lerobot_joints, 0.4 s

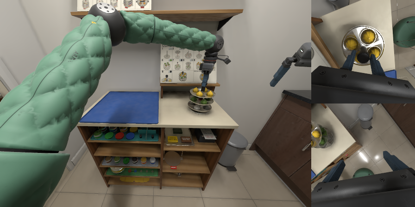R joints 139 69 -104 126 -76 99 -110, 571 -361 281, 33 -9 -94, -26 -97 0, 110. L joints 125 8 -115 77 128 -81 130, 819 -131 189, 0 0 -100, -95 32 0, 41. Torso joints 453. Base. Camera 149 17 398, 85 21 -49, 23 -97 -1
{"right_j1.pos": 139.0, "right_j2.pos": 68.8, "right_j3.pos": -103.5, "right_j4.pos": 126.2, "right_j5.pos": -76.2, "right_j6.pos": 99.5, "right_j7.pos": -109.5, "right_grip.pos": 100, "left_j1.pos": 124.5, "left_j2.pos": 7.6, "left_j3.pos": -115.3, "left_j4.pos": 76.9, "left_j5.pos": 128.0, "left_j6.pos": -81.2, "left_j7.pos": 129.8, "left_grip.pos": 37, "t1.pos": 452.8, "forward.pos": 0.0, "left.pos": 0.0, "turn_left.pos": 0.0}

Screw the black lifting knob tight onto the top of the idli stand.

{"right_j1.pos": 138.9, "right_j2.pos": 68.8, "right_j3.pos": -103.5, "right_j4.pos": 126.2, "right_j5.pos": -76.3, "right_j6.pos": 99.4, "right_j7.pos": -109.5, "right_grip.pos": 100, "left_j1.pos": 126.8, "left_j2.pos": 6.5, "left_j3.pos": -118.8, "left_j4.pos": 76.8, "left_j5.pos": 131.5, "left_j6.pos": -79.2, "left_j7.pos": 149.3, "left_grip.pos": 37, "t1.pos": 452.9, "forward.pos": 0.0, "left.pos": 0.0, "turn_left.pos": 0.0}
